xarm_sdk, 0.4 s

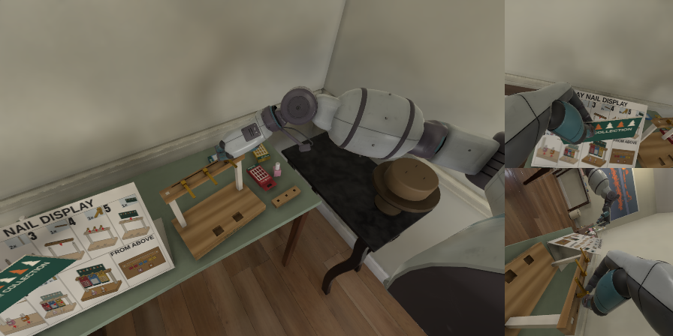R 591 -134 1037, 55 28 -79, -26 95 15, 0, tips 21 46 153, 24 73 154, 9 56 79. L 406 393 1060, 23 -70 -68, -95 -31 1, 0, tips 22 -50 153, 25 -68 154, 9 -56 79. Base. Camera 140 -30 1511, 60 -25 -76, -38 -92 0
right.set_servo_cartesian([591.0, -134.3, 1037.1, 168.9, 36.8, -171.5])
right.set_gripper_position(0)
right.move_thumb(21.4, 45.6, 152.7)
right.move_index(24.1, 72.8, 154.5)
right.move_middle(8.9, 55.8, 78.5)
left.set_servo_cartesian([405.7, 393.1, 1059.5, 179.3, -47.2, -71.2])
left.set_gripper_position(0)
left.move_thumb(22.0, -50.0, 152.9)
left.move_index(24.7, -68.1, 154.0)
left.move_middle(8.6, -56.3, 78.5)
base.move(0.0, 0.0, 0.0)

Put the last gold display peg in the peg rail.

right.set_servo_cartesian([590.8, -134.3, 1033.1, 168.9, 36.8, -171.5])
right.move_thumb(22.4, 55.9, 149.4)
right.move_index(25.6, 63.0, 151.5)
right.move_middle(8.9, 55.8, 78.4)
left.set_servo_cartesian([405.6, 393.0, 1059.6, 179.3, -47.2, -71.3])
left.move_thumb(23.3, -60.0, 149.7)
left.move_index(26.2, -58.6, 150.4)
left.move_middle(8.6, -55.8, 78.9)
base.move(-0.1, 0.0, 0.0)
